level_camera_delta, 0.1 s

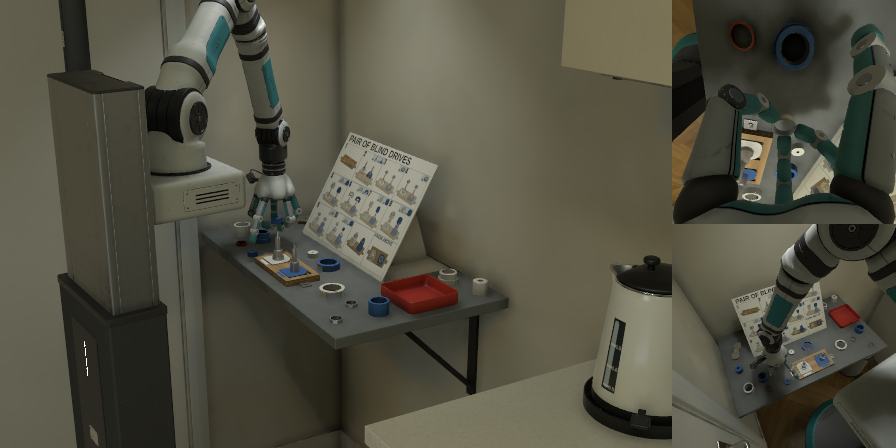R -160 738 2227, 0 100 0, 98 0 -20, 25, tips 0 -21 132, 100 -32 139, 12 17 132, -12 16 132, -100 -32 139. Base. Camera 792, 0 31 95, 100 1 0

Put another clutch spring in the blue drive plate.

R512472458500507500497t500502499i498500501m499499499r501499499l502501502 B500500500
